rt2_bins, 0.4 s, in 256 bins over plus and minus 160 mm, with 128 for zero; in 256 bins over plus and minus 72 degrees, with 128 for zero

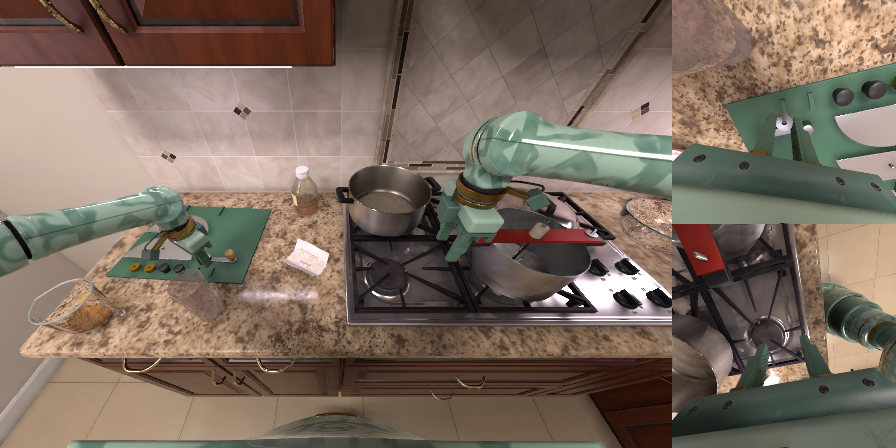R 401 -224 246, 0 0 -100, -100 0 0, 44. L 488 377 72, 1 -1 -100, 51 86 -1, 21. Base. Head 0 45. Camera 112 0 594, 71 0 -71, 0 -100 0

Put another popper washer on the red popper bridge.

0 128 128 128 128 128 128 153 120 112 187 128 129 115 255 128 128 128 128 128
